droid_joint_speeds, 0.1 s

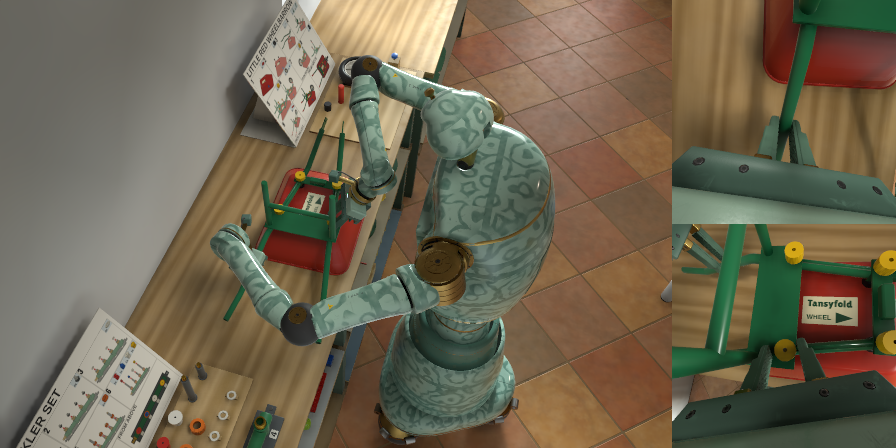R joints 111 12 -107 131 -153 95 79, 390 15 959, 52 17 -84, 32 -95 0, 36. L joints 86 38 -84 79 -109 91 -87, 562 179 897, -5 -34 -94, -99 14 0, 15. Torso joints 292. Base. Camera 67 1038 2391, 17 -57 -80, -96 -30 0

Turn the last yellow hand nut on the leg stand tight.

[0.09, 0.85, -0.08, -0.01, 1.02, -2.01, -2.02, 0.63, 0.06, 0.05, 0.02, 0.07, 0.01, 0.04, 0.01, 1.00, -0.027, 0.000, 0.000, 0.00]
